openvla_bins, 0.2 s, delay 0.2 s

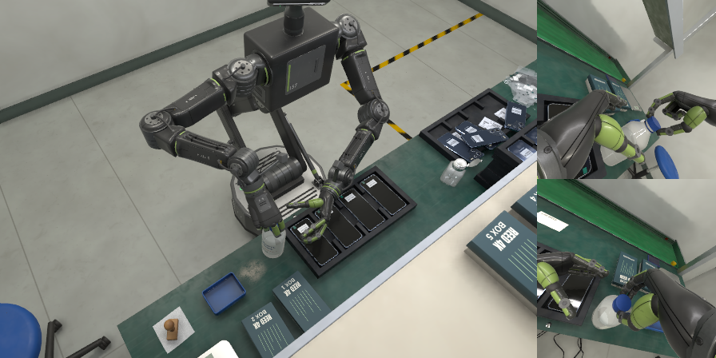R 16 130 1073, 11 51 85, 44 74 -51, 25, tips 13 25 124, 24 66 125, 6 65 125, -10 43 56, -22 42 51. L 87 127 1116, -93 33 -14, -35 -77 53, 96, tips 15 10 124, 21 -100 126, 4 -104 125, -13 -105 122, -28 -103 103. Camera 1129, 2 -57 -82

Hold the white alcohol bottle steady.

128 128 128 127 163 180 27 128 128 128 128 128 128 128 128 128 128 128 128 128 128 128 128 128 128 128 128 128 255 128 128 128 128 128 128 128 128 128 128 128 128 128 128 128
